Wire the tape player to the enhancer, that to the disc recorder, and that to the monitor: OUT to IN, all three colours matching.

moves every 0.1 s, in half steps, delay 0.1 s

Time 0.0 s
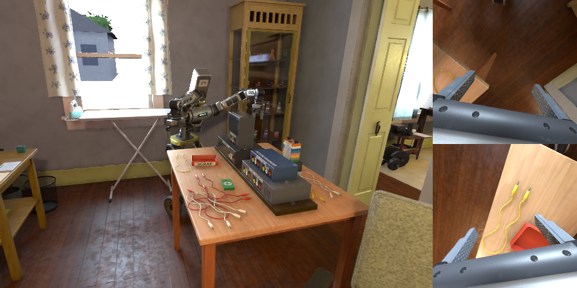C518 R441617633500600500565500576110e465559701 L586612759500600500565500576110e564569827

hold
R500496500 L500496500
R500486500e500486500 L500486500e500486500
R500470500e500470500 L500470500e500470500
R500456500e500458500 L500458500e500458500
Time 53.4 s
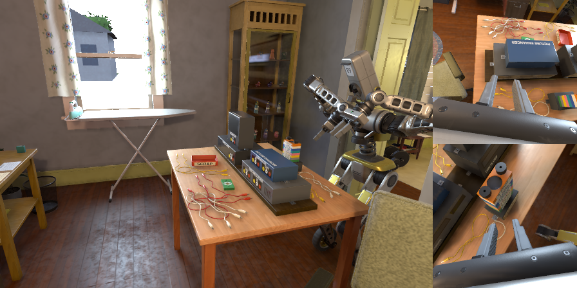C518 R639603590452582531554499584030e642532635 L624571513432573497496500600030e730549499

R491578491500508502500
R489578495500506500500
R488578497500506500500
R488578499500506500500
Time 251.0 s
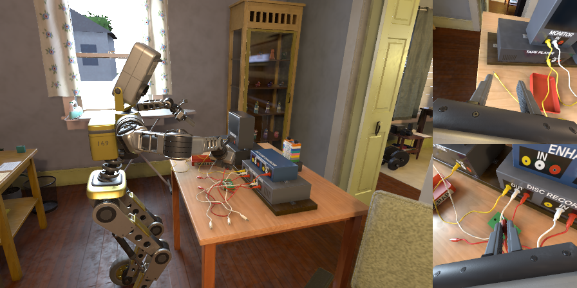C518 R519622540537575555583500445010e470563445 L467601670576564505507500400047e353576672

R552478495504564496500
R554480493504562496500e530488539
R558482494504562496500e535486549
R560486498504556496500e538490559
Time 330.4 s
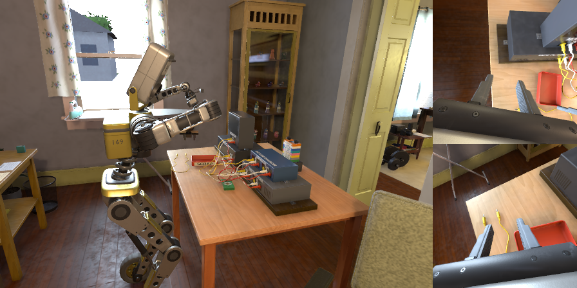C518 R460616636496574567600500506046e493553538 L478588685550586501502500400045e383566680

R469580555506488499500
R476580543504490500500
R485564528504492500500e486558525
R492544517e495554511
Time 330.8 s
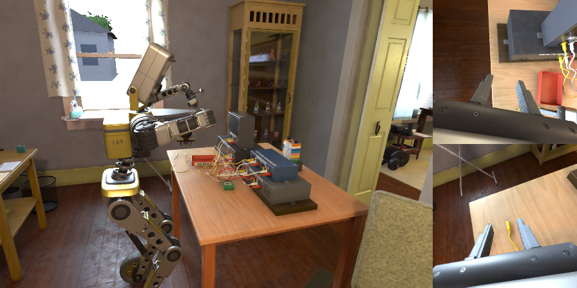C518 R453631649489571569599500516046e488566550 L478589685550587501502500400045e383566680

R497522508e498536504
R500508502500500500500
R500500500
hold
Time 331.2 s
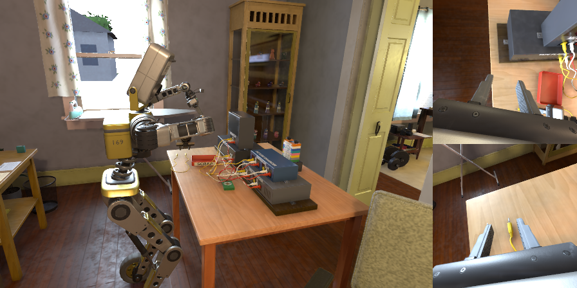C518 R451637651487571570598500518046e487573551 L478589685550587501502500400045e383566680

R502502500500502500478
R505514506498508500500
R507526509498514500500e493534507
R509534509498516500500e492552505
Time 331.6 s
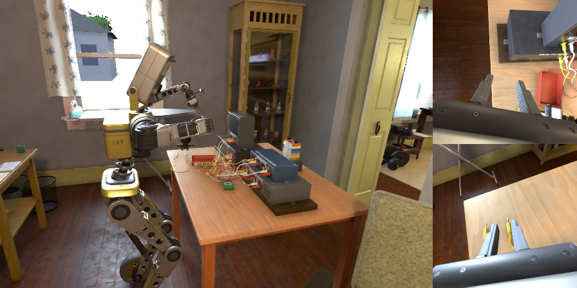C518 R452639652490571570599500514024e487574552 L478588684550587501502500400045e383566680

R507536507498514500500e492548501
R504532504498510500500e492536501
R500524502e494528501
R500514500
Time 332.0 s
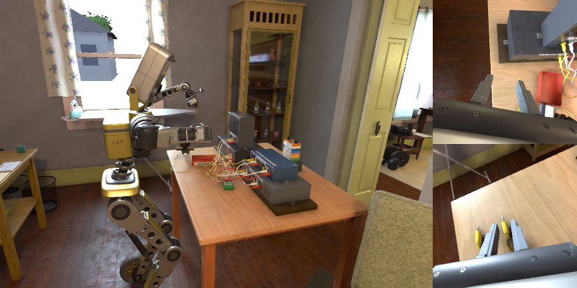C518 R453646653496572569600500506024e485584553 L478588685550587501502500400045e383566680

R500504500
hold
R500500500500500500477
hold
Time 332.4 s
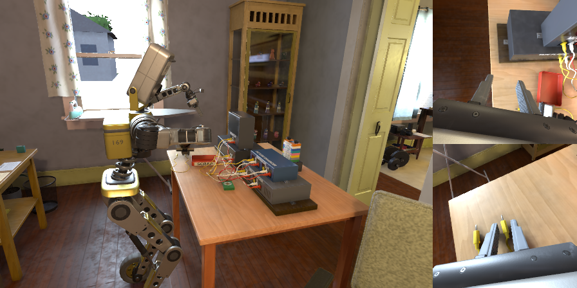C518 R453647653496572569600500506012e485586553 L478589685550587501502500400045e383566680

hold
hold
hold
hold
R500482500500500500506
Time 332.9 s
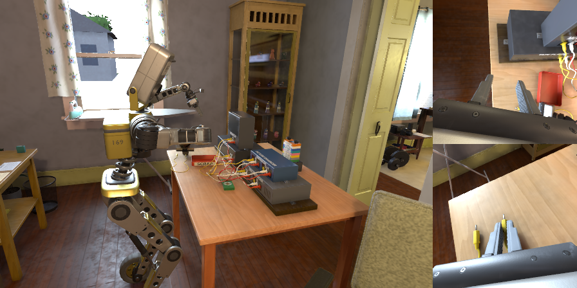C518 R453647653496572569600500505010e485586553 L478589685550587501502500400045e383566680

R502460498
R503436490500504500500
R504420481498506500500
R507414465496512500500e522440480
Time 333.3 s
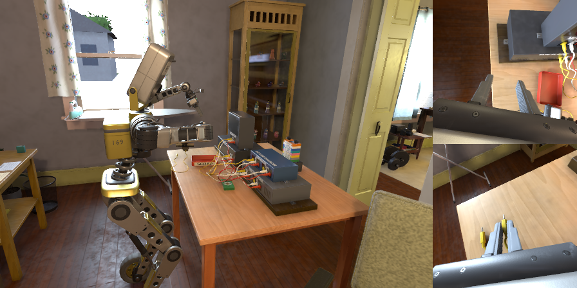C518 R453635651498572569600500503010e488579551 L478589685550587501502500400045e383566680

R511416449494518501500e523434472
R523430427490522501500
R531448412488522501500
R539464406488524501500
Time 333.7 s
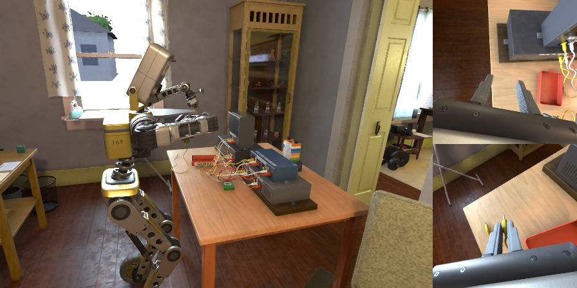C518 R458620637507576564599500489010e494567542 L478589685550587501502500400045e383566680

R542476401488524501500
R546484399488524503500
R548486399488526503500e527474425
R550488401488526503500e521472424
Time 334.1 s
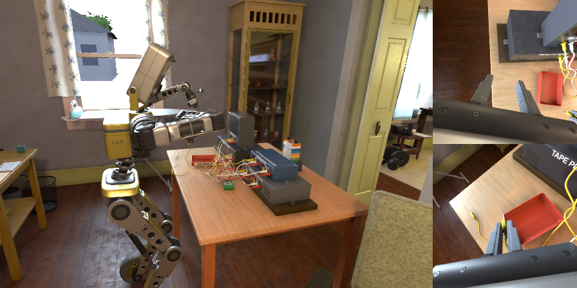C518 R466615618515581557596501474010e499563531 L478589685550587501502500400045e383566680

R553488402490526503500e518476418
R559490404492526503500e515482410
R563492407492528503500
R570494411494528503500
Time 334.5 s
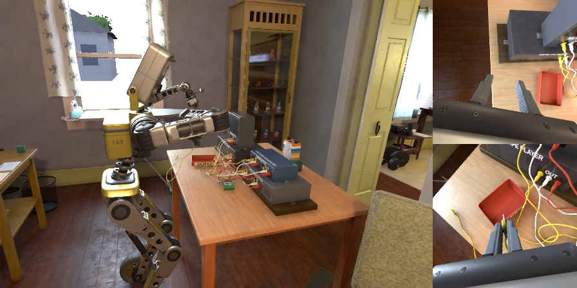C518 R479612595525584547589500454010e504557509 L478588684550586501502500400045e383566680

R572494414496528502500
R574494414496528502500
R574494416496530502500
R574494418498530500500e482498415
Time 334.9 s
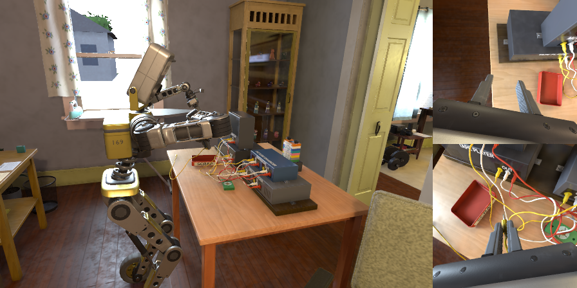C518 R493611579531586541579500438010e504558493 L478589685550587501502500400045e383566680

R574496418498528500500
R572496416500528500500
R572498414502532498500
R570500413503534494500
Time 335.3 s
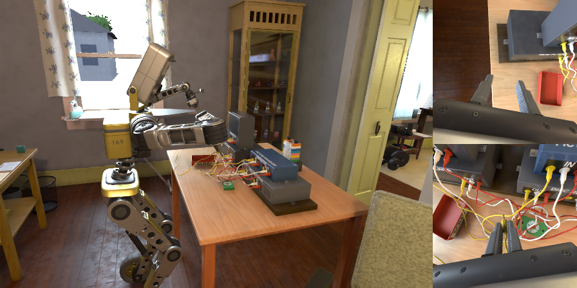C518 R509610562539586533564501423010e499559475 L478589685550587501502500400045e383566680

R570504411505534491500e461516430
R565510409507536485500e459520432
R561518409508536479500e458528440
R556536420508528477500e458532442
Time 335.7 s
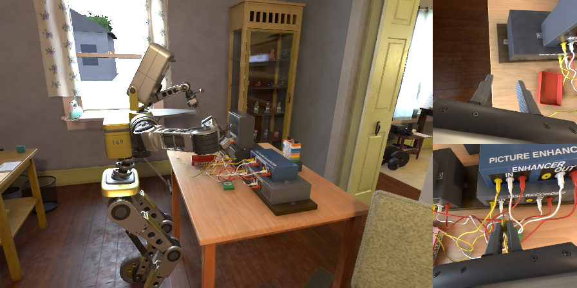C518 R523611543554581525542500409010e491563459 L478588685550587501502500400045e383566680

R552552437508518479500
R541568464505508485500
R531576487503500492500
R528572503
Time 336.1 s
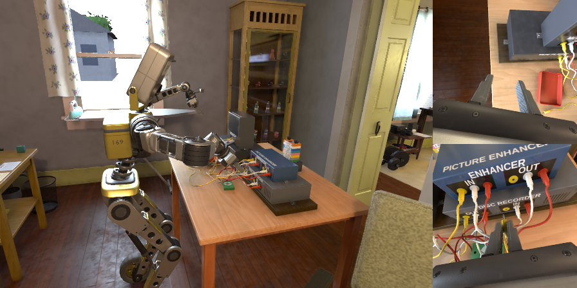C518 R533624531566572522531500405010e484570450 L478588684550587501502500400045e383566680

R527562507
R527544507
R523526508
R513512505
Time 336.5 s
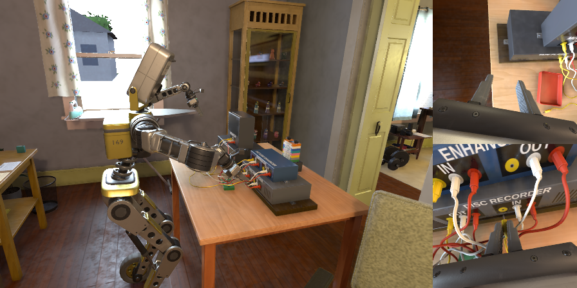C518 R539635533567571523532500405010e487575452 L478588685550587501502500400045e383566680

hold
R502502500
hold
R502502500500502500490
R504502502498504502500
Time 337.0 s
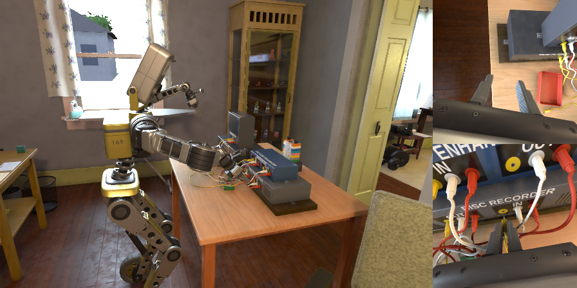C518 R540636533566571523532500405010e488576453 L478589685550587501502500400045e383566680

R506502503496504504500
R511500505498504504500
R512500503
R512500501
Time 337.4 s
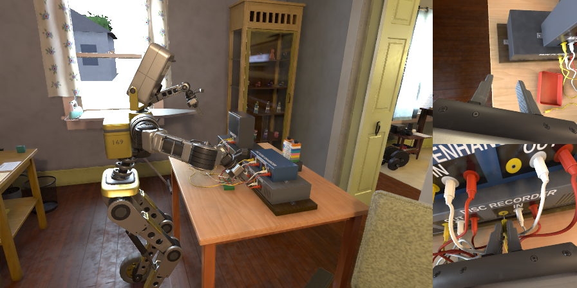C518 R542636534565573520529500404010e489576456 L478589685550587501502500400045e383566680

R512500503e504494504
R517500504e507492507
R519500504
R519502504
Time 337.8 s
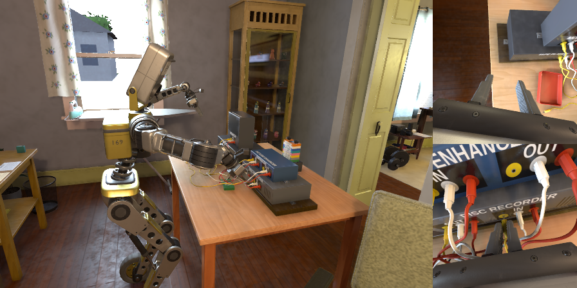C518 R543636534565573520529500404010e490575456 L478589685550587501502500400045e383566680

R515502505
R519502504
R520502504
R521502506
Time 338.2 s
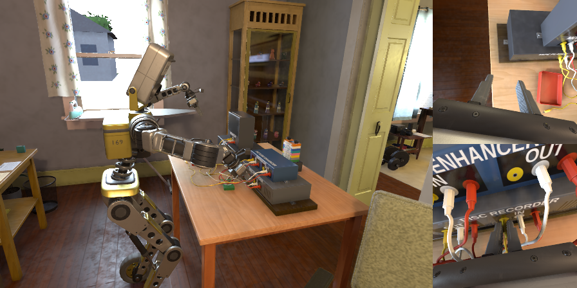C518 R545636535565574519529500404010e491575457 L478588684550586501502500400045e383566680

R523502506
hold
hold
R519500504
R514500503
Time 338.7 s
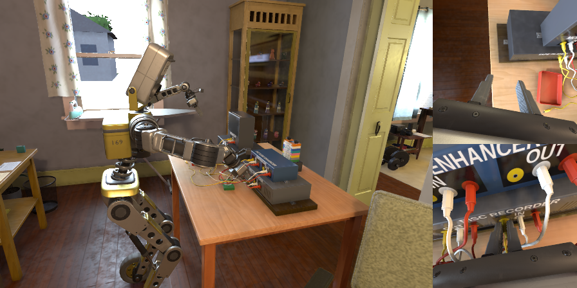C518 R545636535564575519529500404010e491575458 L478588684550586501502500400045e383566680

R512500503
R508500501
R504500502
R502500500
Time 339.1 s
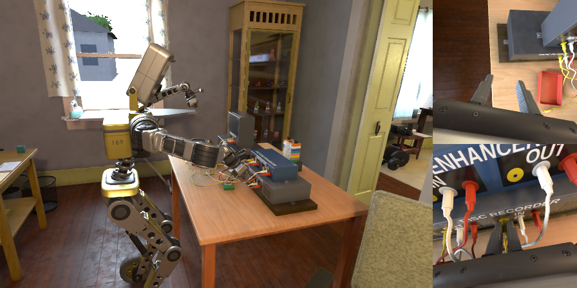C518 R545636535565574519529500404010e491575457 L478588685550587501502500400045e383566681

R500500500
hold
hold
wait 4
R498500498500500500510
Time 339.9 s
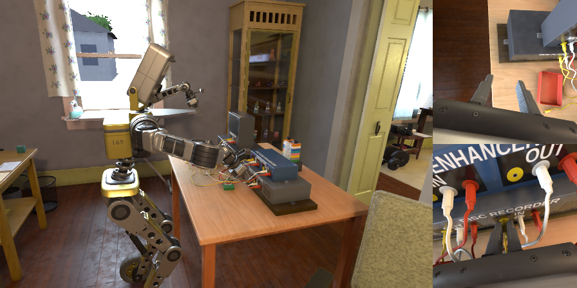C518 R545636535565573520529500404010e491575457 L478589685550587501502500400045e383566680

hold
hold
hold
hold
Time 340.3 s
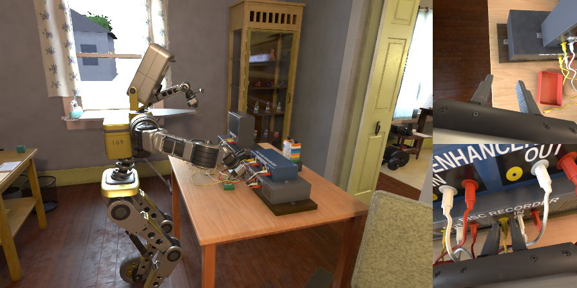C518 R545636534565573520529500404020e490575457 L478588685550587501502500400045e383566680

hold
R490486497
R477472494
R463454494500498500500
R455442494498496502505
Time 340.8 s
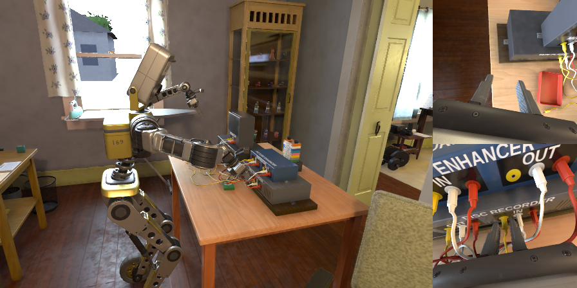C518 R542633534565573520529500404020e489574455 L478589685550587501502500400045e383566680

R450428505497490508500e484466485
R448424519495484513505
R440436544495474513500
R434458567495464513506
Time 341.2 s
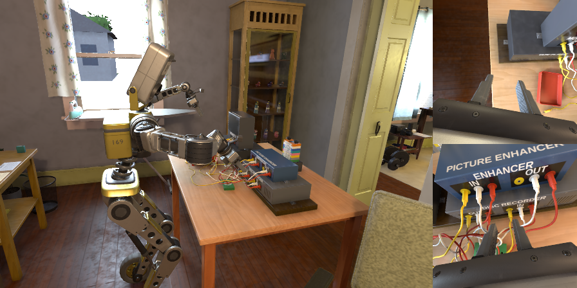C518 R530617536559577524538499407030e486567452 L478588685550587501502500400045e383566680

R432478583495456509500
R433490591497454506505e535480551
R433498591496454504500e536478555
R430498587496454504504e534482559
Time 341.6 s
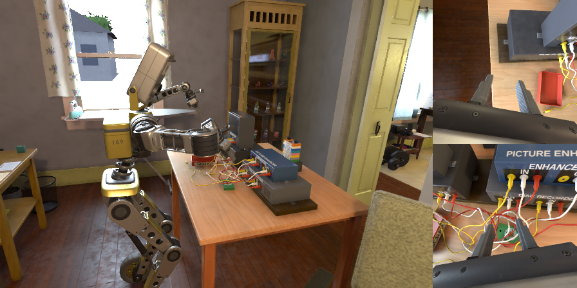C518 R518613551546581536562499421041e492564459 L478589685550587501502500400045e383566680

R428500586498456502500e532486563
R428502586500456502500
R426506584502458500500
R424508582504458500500
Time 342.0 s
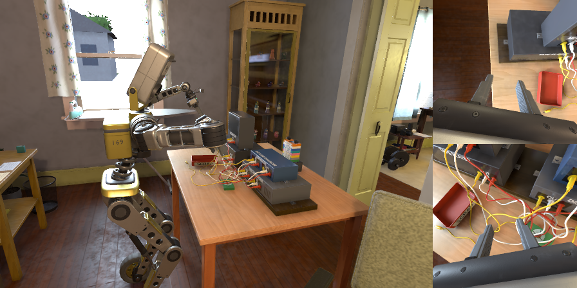C518 R500613572529583548586499449045e500560477 L478589685550587501502500400045e383566680

R422508580506460499500
R423510578506460497500e519504574
R421512576508460497500e515508575
R421516576508462499500e512512577
